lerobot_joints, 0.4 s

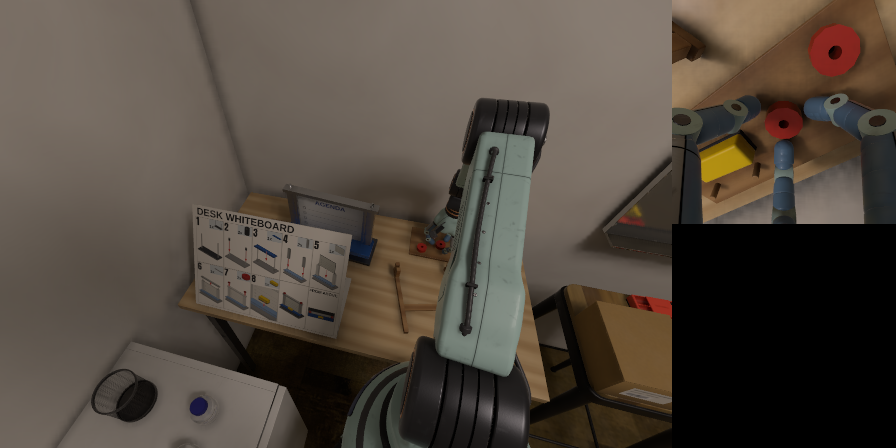R joints 62 59 87 8 32 -38, 249 -497 29, 0 0 -100, 86 -51 0, 41, tips 0 -30 146, 24 14 146, -25 14 146. Torso joints 315. Base. Camera 28 158 805, 50 -44 -75, -66 -75 0
{"j1.pos": 61.8, "j2.pos": 58.6, "j3.pos": 87.2, "j4.pos": 8.3, "j5.pos": 32.4, "j6.pos": -37.8, "grip.pos": 29, "thumb_x.pos": 0.0, "thumb_y.pos": -29.8, "thumb_z.pos": 145.8, "index_x.pos": 23.6, "index_y.pos": 13.5, "index_z.pos": 145.7, "middle_x.pos": -24.8, "middle_y.pos": 14.3, "middle_z.pos": 145.6, "t1.pos": 314.7, "forward.pos": 0.0, "left.pos": 0.0, "turn_left.pos": 0.0}

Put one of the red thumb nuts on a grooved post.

{"j1.pos": 61.8, "j2.pos": 59.0, "j3.pos": 87.1, "j4.pos": 8.5, "j5.pos": 32.0, "j6.pos": -37.9, "grip.pos": 23, "thumb_x.pos": 0.0, "thumb_y.pos": -24.9, "thumb_z.pos": 145.0, "index_x.pos": 18.3, "index_y.pos": 10.7, "index_z.pos": 143.8, "middle_x.pos": -19.0, "middle_y.pos": 11.5, "middle_z.pos": 144.3, "t1.pos": 314.7, "forward.pos": 0.0, "left.pos": 0.1, "turn_left.pos": 0.0}
